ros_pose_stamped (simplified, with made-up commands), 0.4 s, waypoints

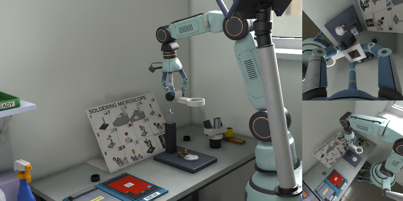R 381 -146 309, -9 -4 -100, 14 -99 3, 50, tips 0 -31 146, 28 16 146, -31 17 147. Base. Camera -146 1405 673, 37 -90 -24, -93 -37 -4
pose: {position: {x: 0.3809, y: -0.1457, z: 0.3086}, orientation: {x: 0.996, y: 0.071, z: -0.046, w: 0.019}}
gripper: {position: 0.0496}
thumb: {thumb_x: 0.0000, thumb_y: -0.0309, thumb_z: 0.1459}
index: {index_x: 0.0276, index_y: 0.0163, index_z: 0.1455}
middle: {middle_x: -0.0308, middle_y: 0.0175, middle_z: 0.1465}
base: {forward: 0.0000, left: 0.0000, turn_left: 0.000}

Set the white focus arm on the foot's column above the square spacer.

pose: {position: {x: 0.3994, y: -0.1315, z: 0.2660}, orientation: {x: 0.996, y: 0.084, z: -0.033, w: 0.027}}
gripper: {position: 0.0351}
thumb: {thumb_x: 0.0000, thumb_y: -0.0012, thumb_z: 0.1316}
index: {index_x: -0.0103, index_y: -0.0030, index_z: 0.1235}
middle: {middle_x: 0.0096, middle_y: -0.0033, middle_z: 0.1225}
base: {forward: -0.0001, left: 0.0001, turn_left: 0.000}
